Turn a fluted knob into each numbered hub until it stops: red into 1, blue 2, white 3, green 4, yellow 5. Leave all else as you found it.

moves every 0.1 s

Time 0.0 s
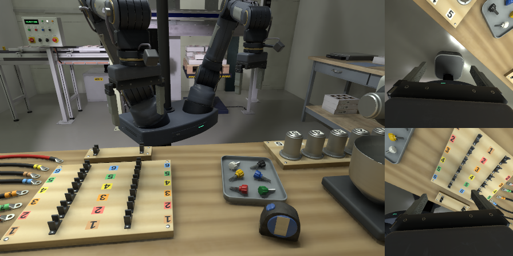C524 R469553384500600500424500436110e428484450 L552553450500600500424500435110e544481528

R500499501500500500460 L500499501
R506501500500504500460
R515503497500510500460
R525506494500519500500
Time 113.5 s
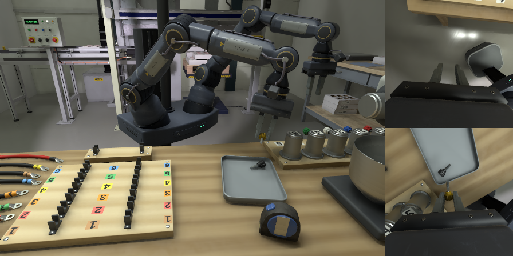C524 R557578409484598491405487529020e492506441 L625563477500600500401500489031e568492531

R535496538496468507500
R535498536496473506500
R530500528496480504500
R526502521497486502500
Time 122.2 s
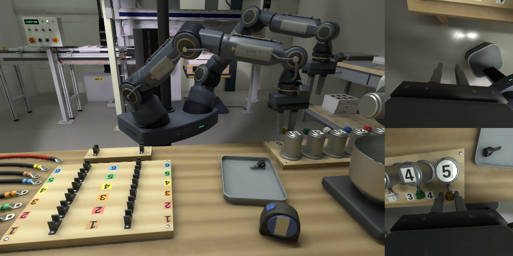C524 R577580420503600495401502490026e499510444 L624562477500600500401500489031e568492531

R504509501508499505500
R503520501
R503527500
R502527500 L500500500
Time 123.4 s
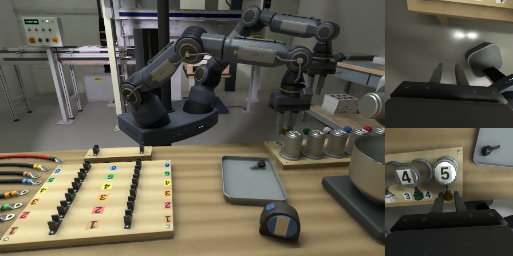C524 R577579420500600500401500490025e501514443 L624562477500600500401500490031e568492532

R508509501
R503522501 L500500500
R503528501
R502527501 L499500500
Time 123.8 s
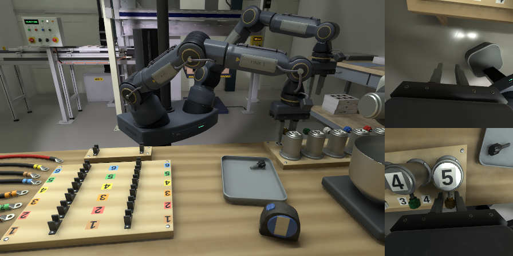C524 R577586420499600500401499490027e503517442 L624563477500600500401500489031e568492531

R497516501 L500499501
R491504500e491495493 L499499500
R491489499
R494477499 L498498500
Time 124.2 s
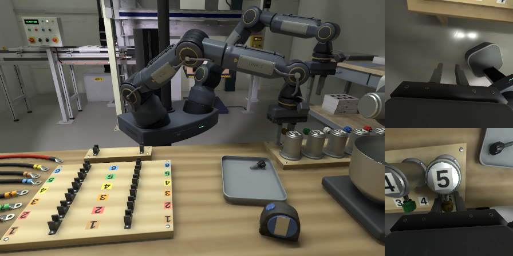C524 R576589420500600500401500489026e501516441 L625563477500600500401500489031e568492531

R495471500 L498498501
R497472500
R501482500
R508494501
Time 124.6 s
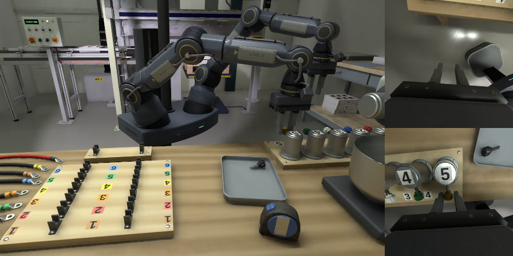C524 R577579419500600500401500490025e501514442 L624562477500600500401500490031e568492532

R508510501
R504522501 L500500500
R503528501
R502526501 L500500500
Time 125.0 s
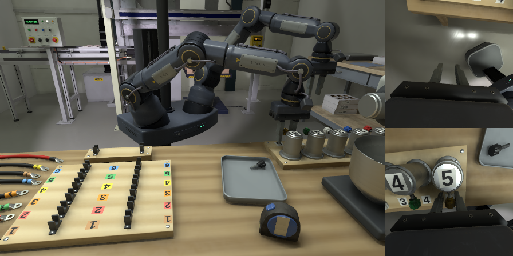C524 R577588419500600500401500490027e503518442 L624563477500600500401500489031e568492531

R497516500 L500500501
R491504499 L499499500
R490489499
R494477500 L498498500
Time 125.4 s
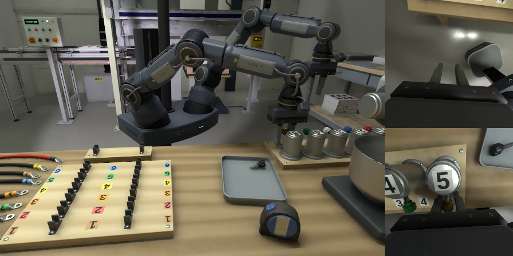C524 R576588419500600500401500489027e501516441 L625563477500600500401500489031e568492531

R495471500
R497472501 L498498501
R501482501 L497498500
R507494501 L498499501
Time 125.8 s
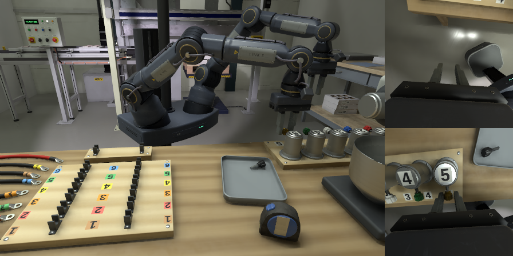C524 R577579419500600500401500490025e501514442 L624562477500600500401500490031e568492531

R508510501
R504522501 L500500500
R503527501
R502526501
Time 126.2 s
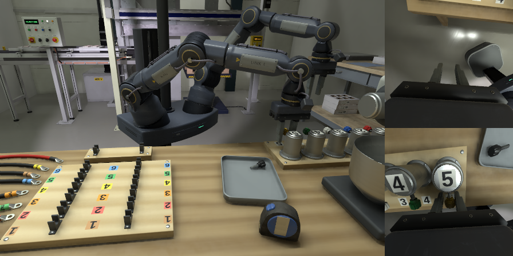C524 R577586419499600500401499490027e503518442 L624562477500600500401500489031e568492531

R497516500
R491504499
R490489500
R494477500
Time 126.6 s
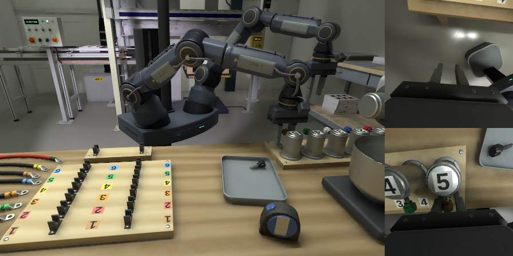C524 R576588419500600500401500489027e501516441 L625563477500600500401500489031e569492531

R495471501 L497498501
R496473501
R498483501
R501493501
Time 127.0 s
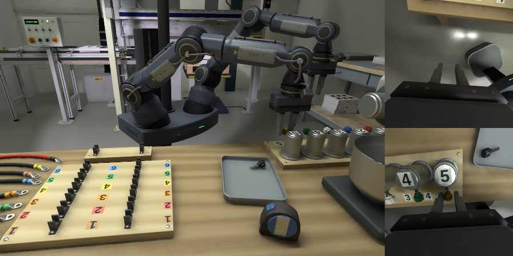C524 R576579419501600500401501490026e501514443 L624563477500600500401500490031e568492532

R501497501
hold
L499500499
hold
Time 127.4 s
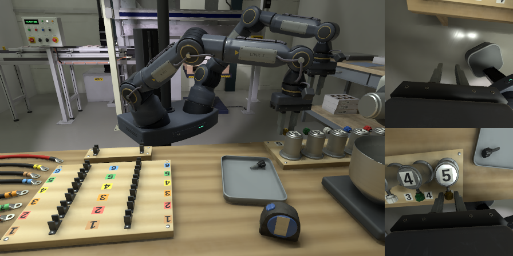C524 R577579419500600500401500489025e502515443 L624563477500600500401500489031e568492531

L499499500
R502499500
R505501500
R504511500
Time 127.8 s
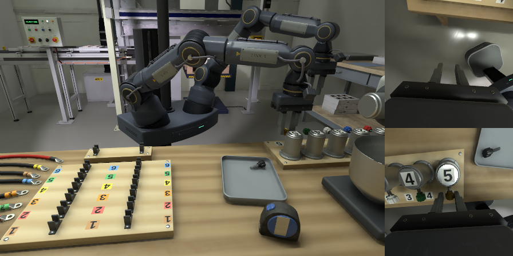C524 R577579419500600500401500490027e503516443 L624563477500600500401500489031e568492531

R503522500
R503527500e503509493
R502525500e501509492
R496516499e496501493
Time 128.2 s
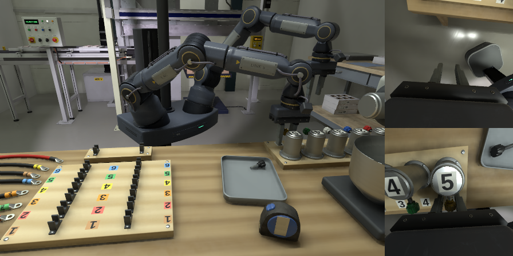C524 R577590419500600500401500490026e503519441 L624563477500600500401500489031e569492531

R491505499
R491489499
R495477500
R495472500 L497498501
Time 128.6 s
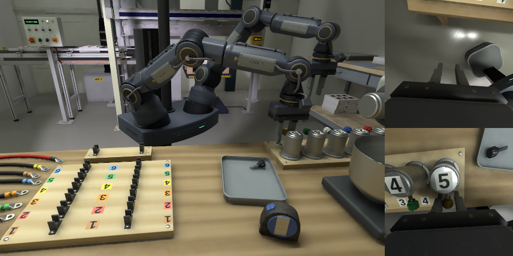C524 R576585418500600500401500490027e501516441 L625563477500600500401500489031e568492532

R496472501
R502482501
R508495502
R507509501
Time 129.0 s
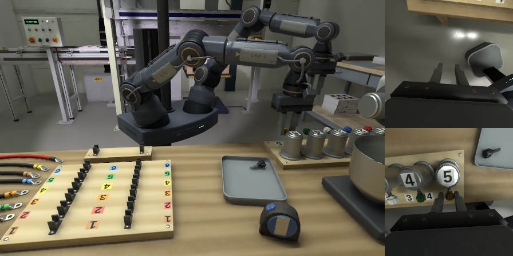C524 R577580418500600500401500490027e502516442 L624562477500600500401500490031e568492532

R503521500 L500500500
R503527500 L500500499
R502526500
R496517500
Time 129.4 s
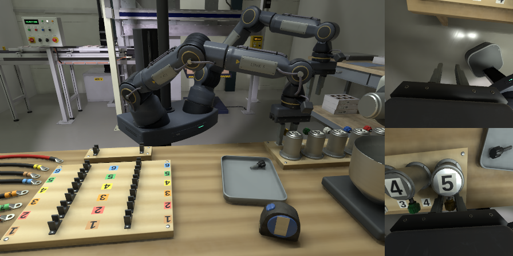C524 R577589418500600500401500490026e503519441 L624563477500600500401500489031e568492531

R490508500
R491490499
R495476499
R496469499 L497498502
